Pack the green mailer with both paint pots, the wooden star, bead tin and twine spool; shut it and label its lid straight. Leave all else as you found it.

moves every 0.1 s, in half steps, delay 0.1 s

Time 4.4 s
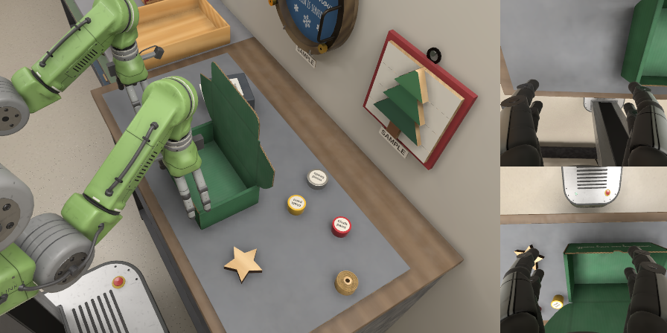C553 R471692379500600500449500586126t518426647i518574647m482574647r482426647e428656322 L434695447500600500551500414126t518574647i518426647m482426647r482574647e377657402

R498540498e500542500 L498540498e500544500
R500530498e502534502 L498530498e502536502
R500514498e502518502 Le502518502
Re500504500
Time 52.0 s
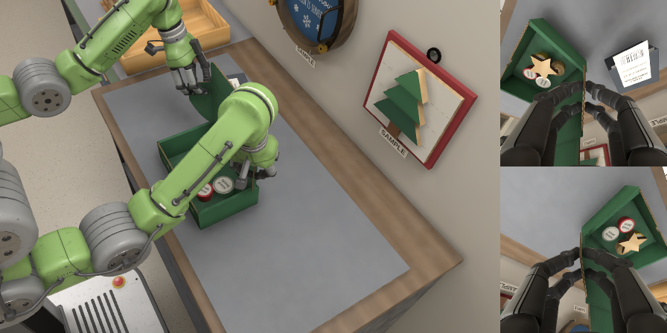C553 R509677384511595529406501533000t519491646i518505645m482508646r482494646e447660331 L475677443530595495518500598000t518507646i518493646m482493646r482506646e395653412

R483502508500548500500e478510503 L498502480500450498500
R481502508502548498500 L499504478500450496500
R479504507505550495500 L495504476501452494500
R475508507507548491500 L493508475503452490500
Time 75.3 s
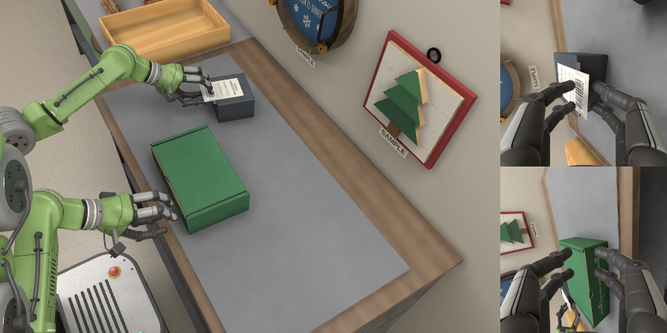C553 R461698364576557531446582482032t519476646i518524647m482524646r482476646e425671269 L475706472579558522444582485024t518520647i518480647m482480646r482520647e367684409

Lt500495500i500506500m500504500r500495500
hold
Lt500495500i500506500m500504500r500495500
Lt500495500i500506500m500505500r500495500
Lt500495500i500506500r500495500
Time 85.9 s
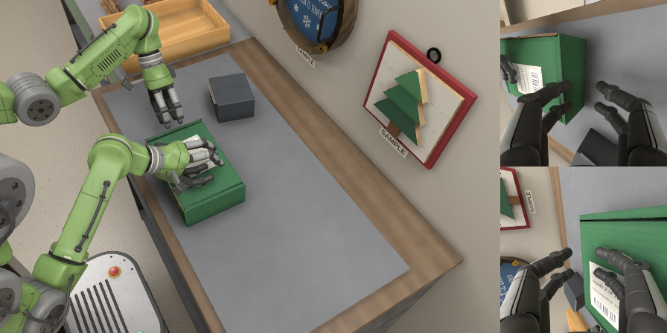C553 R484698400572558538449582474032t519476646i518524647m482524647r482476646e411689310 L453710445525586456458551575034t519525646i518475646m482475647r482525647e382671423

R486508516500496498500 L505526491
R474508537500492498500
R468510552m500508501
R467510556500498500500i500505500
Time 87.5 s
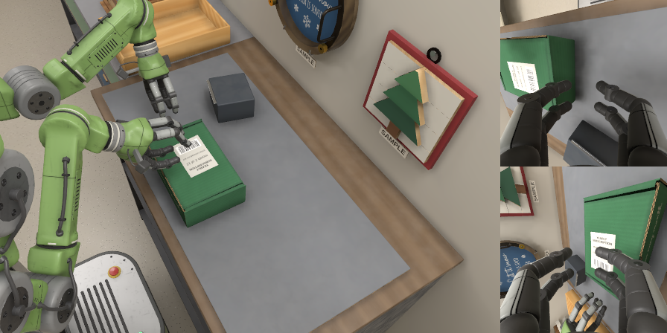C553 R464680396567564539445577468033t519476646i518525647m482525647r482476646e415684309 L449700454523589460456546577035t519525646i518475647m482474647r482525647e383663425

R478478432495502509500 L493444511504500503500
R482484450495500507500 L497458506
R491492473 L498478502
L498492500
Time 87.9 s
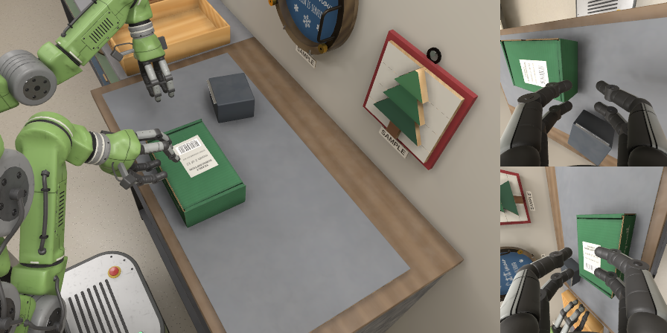C553 R461676386563568537441573466032t519476646i518524647m482524647r482476646e414681302 L448691455522590462456544578034t519525646i518475647m482475647r482525647e383656426

R498500498
R498500498500502500500
hold
hold
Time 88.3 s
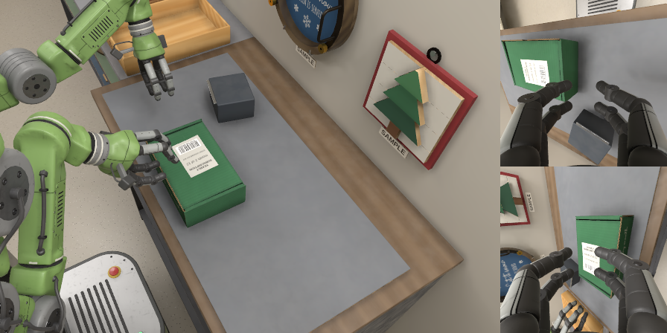C553 R461677385564568536441573466032t519476646i518524647m482524647r482476646e414680302 L448691456522590461456544578034t519525646i518475647m482475647r482525647e383656426

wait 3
R500500498 L496498498
hold
hold
R498498498
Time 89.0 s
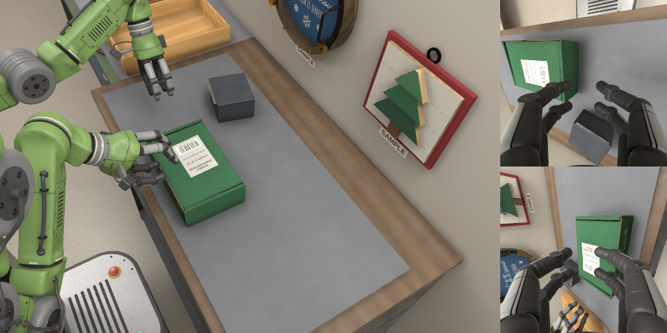C553 R461677385564568536441573466032t519476646i518524647m482524647r482476646e414681302 L448691455522590461456544578034t519525646i518475647m482475647r482525647e383655426

hold
hold
hold
hold
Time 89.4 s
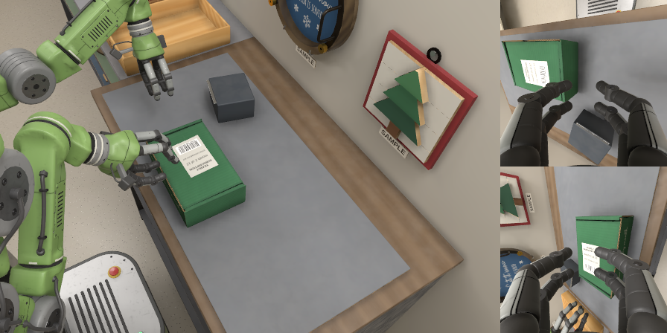C553 R461677385564568536441573466032t519476646i518524647m482524647r482476646e414680302 L448691455522590461456544578034t519525646i518475647m482475647r482525647e383655426

hold
hold
hold
hold
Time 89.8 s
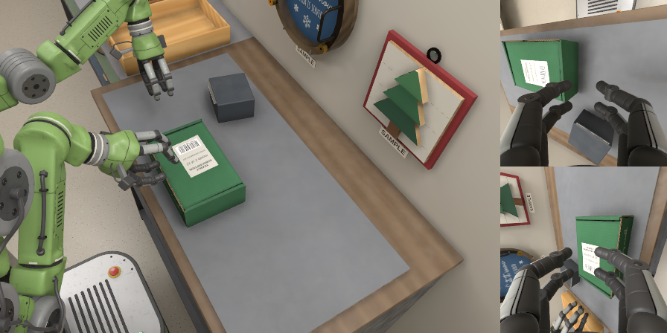C553 R461677385564568536441573466032t519476646i518524647m482524647r482476646e414680302 L448691455522590461456544578034t519525646i518475647m482475647r482525647e383655426

done
